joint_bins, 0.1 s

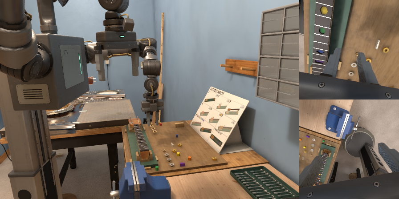R joints 153 39 -125 130 -67 41 -141, 381 -280 1342, 0 0 -100, -70 -72 0, 110. L joints 95 20 -115 111 -67 -3 102, 455 147 1032, -1 0 -100, 98 21 -1, 33. Torso joints 906. Base. Camera 502 -921 1417, -5 97 -23, 100 4 -4

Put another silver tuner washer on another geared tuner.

128 128 128 128 128 128 128 255 122 117 128 108 130 130 121 76 128 128 128 128
